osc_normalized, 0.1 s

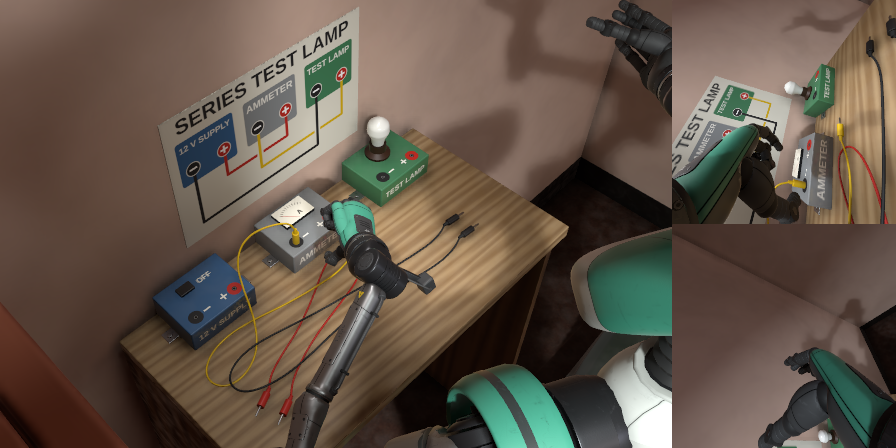R 513 -148 504, 86 50 12, 51 -80 -32, 96, tips 15 -12 123, 21 106 124, 4 106 125, -13 107 122, -28 104 102. L 576 242 114, 55 37 -75, -81 47 -37, 43, tips 13 -7 119, 15 -87 120, 6 -44 74, -10 -41 66, -21 -39 59. Base. Camera -261 510 1153, 62 -20 -76, -32 -95 -1

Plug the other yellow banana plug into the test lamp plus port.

[0.000, 0.000, 0.000, 0.000, 0.000, 0.000, -1.00, 0.000, 0.000, 0.000, 0.000, 0.000, 0.000, 0.000, 0.000, 0.000, 0.000, 0.000, 0.000, 0.000, 0.000, 0.000, 0.033, -0.070, 0.002, -0.152, 0.048, 0.111, 0.10, 0.010, 0.002, 0.001, 0.000, 0.000, 0.000, 0.000, 0.000, 0.000, 0.000, 0.000, 0.000, 0.000, 0.000, 0.000, 0.000, 0.000, 0.000]
